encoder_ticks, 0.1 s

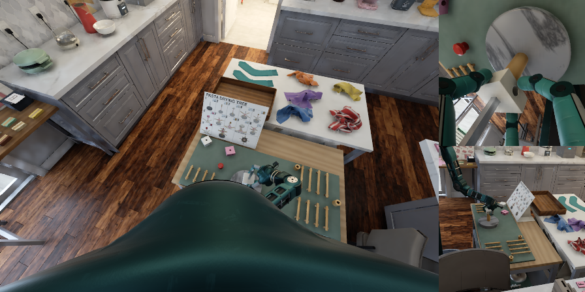R joints 58 12 69 57 -87 109, 363 -191 148, 11 43 -90, -95 -22 -22, 48, tips 0 -39 152, 15 9 151, -35 20 152. Torso joints 836. Base. Head -2 60. Camera 97 -2 984, 50 -2 -86, -4 -100 0
2706,2188,2835,2694,1058,3286,48,0,-39,152,15,9,151,-35,20,152,836,0,0,2048,2024,2728

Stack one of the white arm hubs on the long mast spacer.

2706,2185,2839,2694,1058,3287,33,0,-34,150,14,9,150,-29,14,150,836,0,0,2048,2024,2728
